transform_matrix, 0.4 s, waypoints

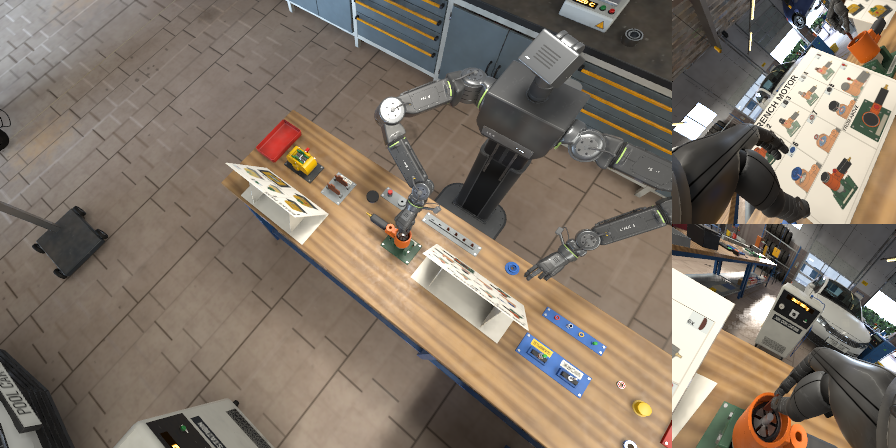R 561 -105 212, 9 17 -98, 98 -17 6, 0, tips 13 33 104, 14 44 105, 6 37 55, -8 35 49, -18 34 44. L 413 346 218, 34 0 -94, -87 37 -31, 58, tips 12 -4 105, 20 -74 106, 5 -75 106, -8 -34 56, -18 -33 50. Base. Camera 996 97 1548, -20 -31 -93, -64 76 -12
right matrix: 0.161 0.983 0.085 0.561 0.971 -0.173 0.166 -0.105 0.178 0.056 -0.982 0.212; gripper: 0.000; thumb: 0.013 0.033 0.104; index: 0.014 0.044 0.105; middle: 0.006 0.037 0.055; ring: -0.008 0.035 0.049; little: -0.018 0.034 0.044
left matrix: -0.351 -0.872 0.340 0.413 -0.927 0.375 0.003 0.346 -0.130 -0.314 -0.941 0.218; gripper: 0.058; thumb: 0.012 -0.004 0.105; index: 0.020 -0.074 0.106; middle: 0.005 -0.075 0.106; ring: -0.008 -0.034 0.056; little: -0.018 -0.033 0.050
base: 0.000 0.000 0.000

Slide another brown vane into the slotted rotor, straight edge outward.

right matrix: 0.163 0.982 0.092 0.562 0.970 -0.176 0.166 -0.106 0.180 0.063 -0.982 0.207; thumb: 0.014 0.041 0.102; index: 0.015 0.037 0.102; middle: 0.006 0.038 0.055; little: -0.017 0.034 0.044
left matrix: -0.351 -0.872 0.340 0.413 -0.927 0.375 0.004 0.347 -0.131 -0.314 -0.940 0.218; ring: -0.008 -0.034 0.055
